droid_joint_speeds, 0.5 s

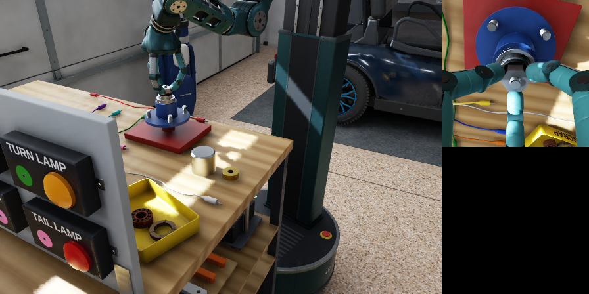R joints 1 23 92 -44 -111 -104, 492 -76 989, 0 0 -100, 8 100 0, 26, tips 0 -22 150, 18 11 151, -18 10 151. Torso joints 805. Base. Camera 1040 665 1308, -63 -61 -49, -70 72 0

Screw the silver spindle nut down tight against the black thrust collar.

[0.00, -0.03, 0.04, 0.02, 0.06, -0.09, 0.73, 0.000, -0.011, 0.005, 0.011, 0.007, 0.004, -0.011, 0.007, 0.002, 0.000, 0.000, 0.000, 0.000]
